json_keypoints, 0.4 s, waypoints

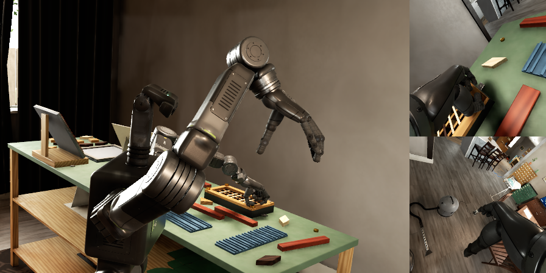R 418 -279 1361, 0 0 -100, 100 0 0, 96, tips 15 -12 123, 21 106 124, 4 106 125, -13 107 122, -28 104 102. L 357 660 910, 15 5 -99, -92 -36 -16, 11, tips 16 -29 101, 17 -68 107, 7 -43 74, -10 -40 66, -22 -39 59. Base. Camera 369 -1277 1572, -13 97 -19, 99 15 7
{"right": {"points": [418.0, -279.6, 1481.2, 360.0, -279.0, 1361.2, 476.0, -279.0, 1361.2], "thumb": [14.9, -12.1, 123.0], "index": [21.1, 105.7, 124.2], "middle": [3.9, 106.3, 125.3], "ring": [-12.5, 106.7, 121.6], "little": [-28.2, 104.4, 102.2]}, "left": {"points": [339.1, 653.6, 1028.7, 343.1, 654.2, 907.7, 371.8, 665.4, 912.8], "thumb": [15.7, -29.2, 101.3], "index": [17.2, -67.7, 107.4], "middle": [6.5, -43.3, 73.8], "ring": [-10.2, -40.0, 65.9], "little": [-21.8, -39.0, 59.4]}, "base": [0.0, 0.0, 0.000]}

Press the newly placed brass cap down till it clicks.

{"right": {"points": [419.9, -276.0, 1481.8, 361.8, -275.9, 1361.8, 477.8, -275.9, 1361.7], "thumb": [14.9, -12.0, 123.1]}, "left": {"points": [340.5, 654.4, 1005.1, 340.7, 653.5, 883.5, 376.6, 667.4, 889.8], "thumb": [18.4, -20.9, 110.5], "index": [16.8, -67.7, 108.3], "middle": [6.5, -43.6, 73.6], "ring": [-10.3, -40.0, 65.5], "little": [-21.5, -38.9, 59.5]}, "base": [0.0, 0.2, -0.001]}
